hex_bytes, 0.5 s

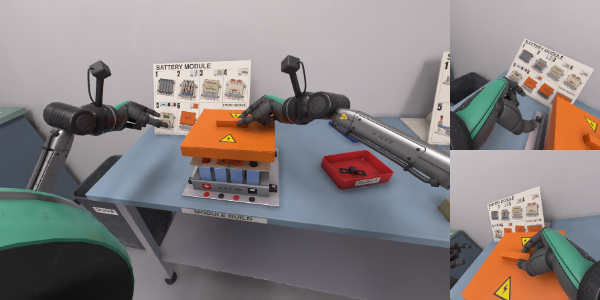R 28 255 472, -84 52 16, 17 -2 99, 5, tips 16 33 125, 16 61 125, 6 45 63, -10 43 56, -22 42 51. L -209 247 495, 69 59 42, 51 0 -86, 39, tips 15 -10 124, 15 -84 126, 7 -44 74, -10 -40 66, -22 -39 60. Base. Head 35 30. Camera 445, -5 60 80, 100 8 0

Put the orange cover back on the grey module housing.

6DD8018A97F67FD7ECFFF800800800800800800800800800800800800800800800800800800800800800968800800800800800800800800800800800800800800800800800800800800
